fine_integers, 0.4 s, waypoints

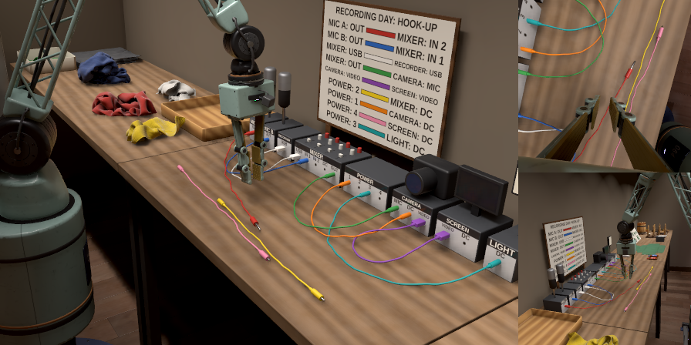R 575 -115 91, 4 -8 -100, -95 -31 -1, 25. Base. Camera 106 -1404 686, 33 86 -40, 94 -35 1
57508,-11494,9134,25064,-18157,1294,2545,0,0,0

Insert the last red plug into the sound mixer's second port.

54260,-21949,8839,21479,-21856,1184,2545,-1,0,0
